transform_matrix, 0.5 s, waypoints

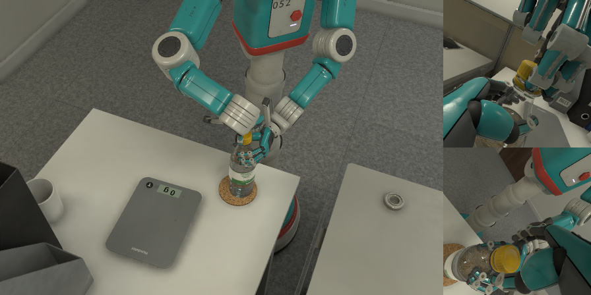R 296 -202 962, 0 0 -100, -74 67 0, 43, tips 10 4 82, 16 57 83, 4 57 83, -7 26 44, -14 26 39. L 297 -216 911, -15 -97 -17, -99 16 -1, 22, tips 11 -14 81, 15 -44 82, 3 -49 82, -8 -55 80, -18 -60 71. Camera 901 -505 1732, -59 24 -77, 37 93 0
right matrix: -0.669 -0.743 0.004 0.296 -0.743 0.669 0.001 -0.202 -0.003 -0.003 -1.000 0.962; gripper: 0.043; thumb: 0.010 0.004 0.082; index: 0.016 0.057 0.083; middle: 0.004 0.057 0.083; ring: -0.007 0.026 0.044; little: -0.014 0.026 0.039
left matrix: -0.037 -0.988 -0.151 0.297 -0.165 0.155 -0.974 -0.216 0.986 -0.011 -0.168 0.911; gripper: 0.022; thumb: 0.011 -0.014 0.081; index: 0.015 -0.044 0.082; middle: 0.003 -0.049 0.082; ring: -0.008 -0.055 0.080; little: -0.018 -0.060 0.071

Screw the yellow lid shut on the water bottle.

right matrix: -0.669 -0.743 0.005 0.297 -0.743 0.669 0.002 -0.203 -0.004 -0.002 -1.000 0.961; gripper: 0.044; middle: 0.004 0.058 0.083
left matrix: -0.026 -0.988 -0.152 0.297 -0.167 0.154 -0.974 -0.215 0.986 0.000 -0.169 0.908; gripper: 0.007; thumb: 0.010 -0.041 0.071; index: 0.013 -0.038 0.080; middle: 0.003 -0.039 0.078; ring: -0.007 -0.049 0.079; little: -0.019 -0.054 0.072
